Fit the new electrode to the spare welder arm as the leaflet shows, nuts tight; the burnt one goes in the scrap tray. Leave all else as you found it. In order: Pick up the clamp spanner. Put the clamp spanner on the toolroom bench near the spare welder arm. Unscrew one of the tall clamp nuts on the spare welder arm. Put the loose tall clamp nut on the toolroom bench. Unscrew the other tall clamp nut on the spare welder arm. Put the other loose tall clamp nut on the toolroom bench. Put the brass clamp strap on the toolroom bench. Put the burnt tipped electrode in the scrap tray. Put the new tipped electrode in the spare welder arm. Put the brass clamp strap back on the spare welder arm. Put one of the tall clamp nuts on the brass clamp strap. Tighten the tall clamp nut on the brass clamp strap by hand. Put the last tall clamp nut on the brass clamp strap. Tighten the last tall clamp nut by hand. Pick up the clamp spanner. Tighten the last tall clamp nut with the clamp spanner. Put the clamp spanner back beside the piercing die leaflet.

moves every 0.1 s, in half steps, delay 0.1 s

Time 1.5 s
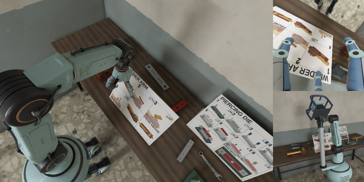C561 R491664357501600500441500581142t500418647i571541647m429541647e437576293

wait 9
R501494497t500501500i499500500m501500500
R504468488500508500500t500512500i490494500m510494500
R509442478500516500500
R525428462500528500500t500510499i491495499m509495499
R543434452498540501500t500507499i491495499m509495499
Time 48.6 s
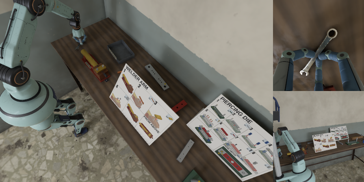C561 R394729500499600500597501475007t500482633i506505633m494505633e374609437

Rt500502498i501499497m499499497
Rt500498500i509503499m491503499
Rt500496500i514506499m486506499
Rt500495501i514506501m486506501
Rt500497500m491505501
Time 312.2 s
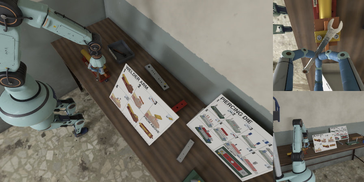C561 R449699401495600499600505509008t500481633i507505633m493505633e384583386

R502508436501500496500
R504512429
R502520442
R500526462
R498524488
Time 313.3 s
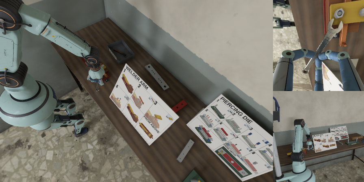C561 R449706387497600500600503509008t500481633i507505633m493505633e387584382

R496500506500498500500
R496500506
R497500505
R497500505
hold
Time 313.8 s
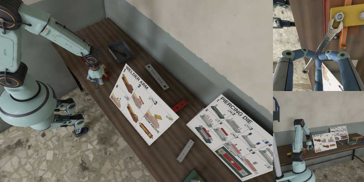C561 R448706388497600499599503510008t500481633i507505633m493505633e387584383

R499498504
R497498505
R497500505
R500500506
R500500506
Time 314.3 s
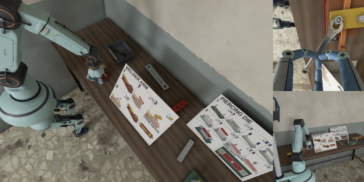C561 R448706389497600499599503510008t500481633i507505633m493505633e386584383

R498500507
R498500507
R500500500
hold
Rt500505498i495496496m505497496
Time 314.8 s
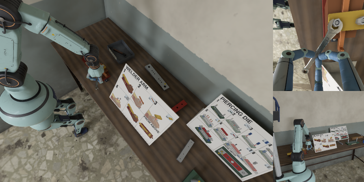C561 R448706390497600499599503510008t500481633i507505633m493505633e386584383

hold
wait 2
R488500496500518500500
R475500494500536500500
R467500496500542500500
R466500499500544500500
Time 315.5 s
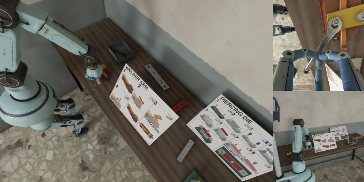C561 R445706390497600500600503493008t500482633i507506633m493506633e385583383

R465500501500544500500
R464500506500544500500
R465500508498544501500
R466502511499544503500
R465502514501544502500
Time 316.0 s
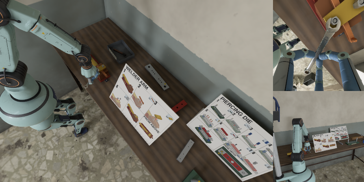C561 R435706391498600501587503450008t500482633i507506633m494507633e378580383

R468500517500542500500
R468500519500542500500t500505497i493494495m506493495
R473500520500540500500
R482502515500526500500
hold
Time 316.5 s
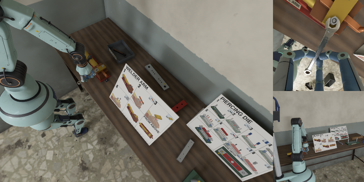C561 R429706394499600502565502424008t500482633i506506633m494507633e373578383

hold
hold
R486500503501506502500
R475500500501514502500
R466502499498516501500
R461502498498516501500
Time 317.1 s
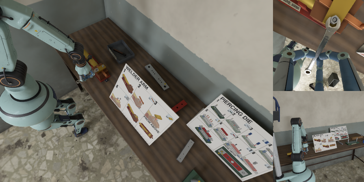C561 R427706395499600502560503420008t500483633i507506633m496507633e371577383

R464502499501516502500
R465502501501516502500
R465502503499516503500
R463502504498516501500
R464502506500516500500
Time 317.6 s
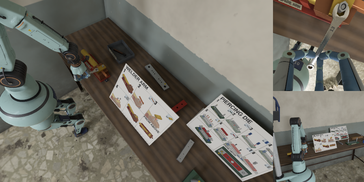C561 R420706395499600502548503413007t500483632i507506633m496507633e367576382

R466502505501514502500
R476500504
hold
hold
hold
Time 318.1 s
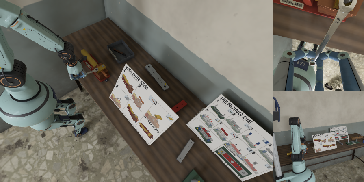C561 R415706395499600503540503408007t500483632i507506633m495507633e363575381

R492502503500502500500
R491502505500504500500
R490502508498506501500
R490502508499506503500
R492502507501504502500
R491502505500504500500
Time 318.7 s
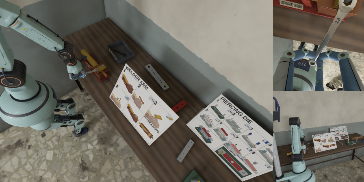C561 R414706396499600502536503407007t500483632i507506633m496507633e363575381

R492502507500504500500
R492502507501504502500
R492502507499504503500
R492502507498506501500
R492500507500506500500
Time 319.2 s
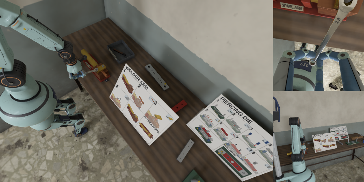C561 R414707398499600503532503405007t500483632i507506633m495507633e363575382

R492500507500504500500
R492502507500504500500
R492502507501504502500
R492502509501504502500
R492502509498504501500
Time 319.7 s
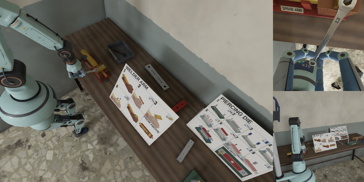C561 R413706399499600503528503404007t500483632i507506633m496507633e363575382

R492502507498506501500
R492500507
R492500509500504500500
R492502509500506500500
R492502509
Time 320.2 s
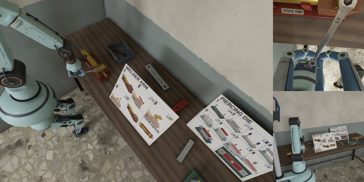C561 R413706400500600503524503403007t500483632i507506633m495507633e363575382

R494502508501504502500
R494502506501506502500
R494500508
R492500509500504500500
R492502509500506500500
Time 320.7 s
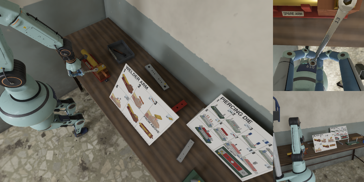C561 R412706402499600503519503402007t500483632i507506633m495507633e362575382

R494502508
R494502508498504501500
R494500508498506501500
R495500510
R495502510500504500500
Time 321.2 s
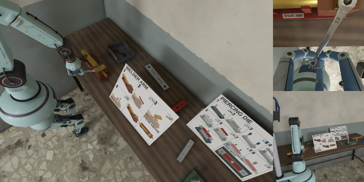C561 R412706403500600503514503401007t500483632i507506633m496507633e363575382

R494502508500506500500
R498500501500500500500
R497500499500498500500
hold
hold
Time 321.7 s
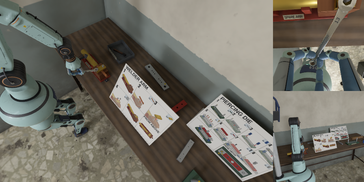C561 R412706404500600503513503401007t500483632i507506633m496507633e362575382

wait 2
R496502501501502502500
R495502504501506502500
R496500506498506501500
R494500508498506501500
R495500510500506500500
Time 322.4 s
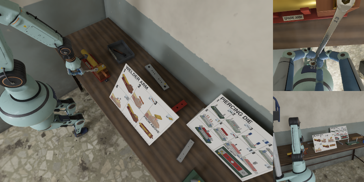C561 R411706404500600503509503400007t500483632i507506633m496507633e362575382

R495502510
R495500510500504500500
R497500509500506500500
R496500508
R497502509500504500500
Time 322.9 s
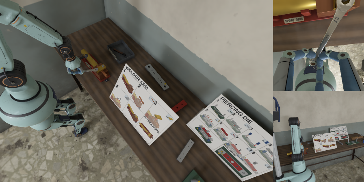C561 R411706405500600503505503400007t500483632i507506633m496507633e362575382

R495502510499506503500
R495500510499506503500
R497500509500504500500
R497500509500504500500
R497500509500506500500
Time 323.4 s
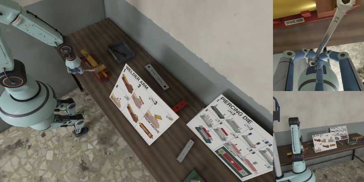C561 R411707407500600503500503400007t500483632i507506633m496507633e363575383

R497502509
R497502511500504500500
R497500511500506500500
R497500511500506500500
R497500511500504500500
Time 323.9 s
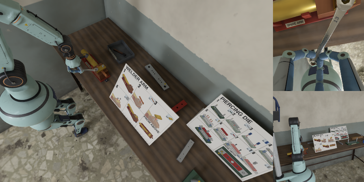C561 R411707408500600503495503400007t500483632i507506633m496507633e363575383

R497500509500504500500
R497500509500506500500
R497500511
R497502511500504500500
R497502511500506500500
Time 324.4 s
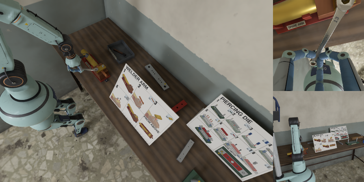C561 R410707410500600503491503400007t500483632i507506633m496507633e363575384

R499500511
R499500511500504500500
R499500511500506500500
R499500511
R499500511500504500500
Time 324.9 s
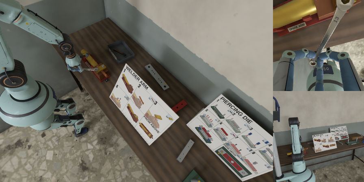C561 R410707411500600503487503401007t500483632i507507634m496508633e363575384

R499500511500506500500
R498500501500500500500
R499500498500498500500
hold
R499500503
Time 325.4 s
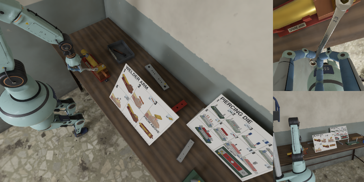C561 R410707411501600503485503401007t500483632i507506634m496507633e363575384

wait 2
R507500502500502500500
R515500501
R522500503500502500500
R528500503500502500500
R530500503500502500500
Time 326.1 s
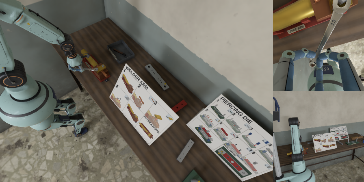C561 R413707411500600503484503401007t500483633i506506634m494507633e365576384

R530500503
R530498503499502498500
R528498503
R528500503500502500500
R528500503
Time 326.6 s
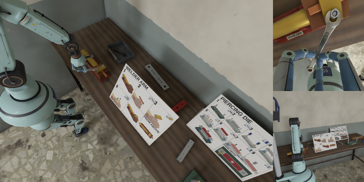C561 R419707411500600502483502402008t500482633i505506634m494508633e369577386

R522500503
R511500503501502497500
hold
hold
R506498500500496500500
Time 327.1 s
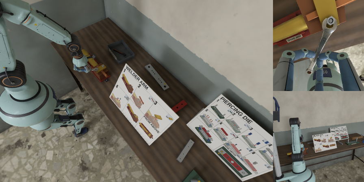C561 R421707410500600503482503402008t500482633i505506634m494508633e370577386

R503496497500492500500
R503496495500490500500
R503498495500490500500
R501498497
R499498498500498500500
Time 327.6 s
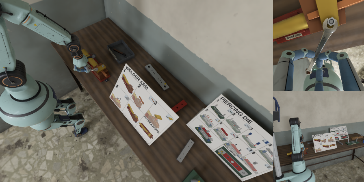C561 R421706409500600503489503401008t500481633i505505634m493507633e370577386

hold
R500500500
hold
R496500499
R491500497
R487500498
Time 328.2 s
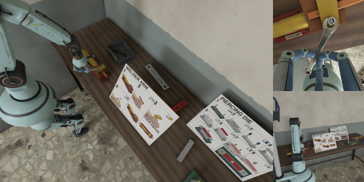C561 R421706409500600503490503401007t500481633i506505634m494506633e369577385

R487498498
R486500496
hold
Rt500507497i494495495
hold
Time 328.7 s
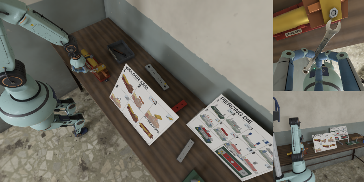C561 R418706408500600503490503401007t500481634i505505633m494505633e367576385

Rt500507496
R500498500
R496486499
R490470501498498501500
R504470526498476501500
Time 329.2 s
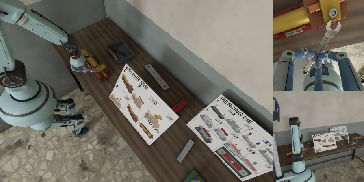C561 R418704408500600503490503401006t500481634i505504633m494504632e366576384

R526478559500448500500
R544488582500428500500
R550496593500420500500
R549500595500416500500
R549500595500416500500
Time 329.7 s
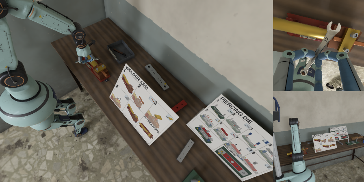C561 R428700430499600501553501415006t500481634i505504633m494503632e374580392

R551498595502418499500
R551500595502418499500
R548506594502416499500
R547516590502416499500
R536546570501428497500
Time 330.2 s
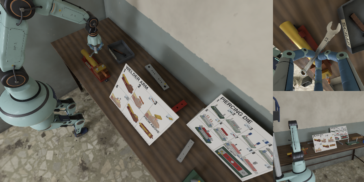C561 R441701455499600499597501477006t500481634i505504633m494503632e386592407

R523578543501444497500
R509592520504462499500
R504592505504476499500
R499576498502488499500
R499556496
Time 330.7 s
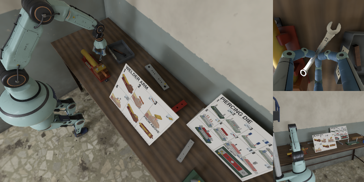C561 R444723462500600500599500511006t500481634i505504633m494503632e395604417

R499538498
R499526498
R499514498
hold
hold
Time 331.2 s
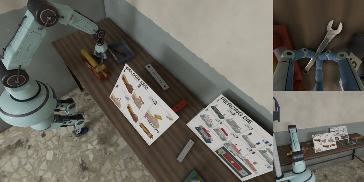C561 R444729461500600500599500511006t500482632i505506633m494505633e397607418

hold
R500500500
hold
hold
hold
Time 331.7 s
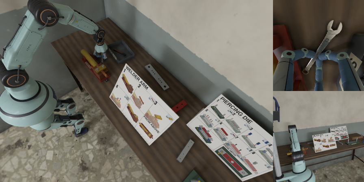C561 R444729461500600500599500511006t500482633i505506633m494505633e397607418

R500500500
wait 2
Ri495494495
hold
Rt500504498i499497496m501497496
Rt500499500i508502499m492502499
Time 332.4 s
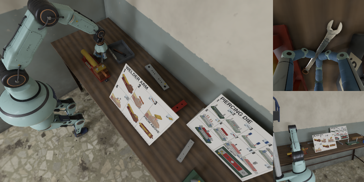C561 R444729461500600500599500511006t500482633i505505633m494505633e397607418

Rt500496500i515505500m486505500
Rt500495500i515506501m485506501
Ri512505500
Ri504503500m496503500
Ri501501500m499501500
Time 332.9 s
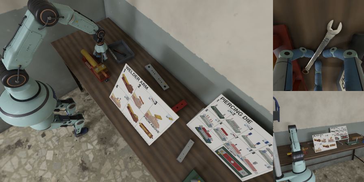C561 R444729461500600500599500511031t500477632i521511632m479511633e397607418

Ri499500500
Rm501500500
Ri498500500
hold
Ri499500500
hold
R497500499501508497500
R496500495500516494500
R497500497501512496500
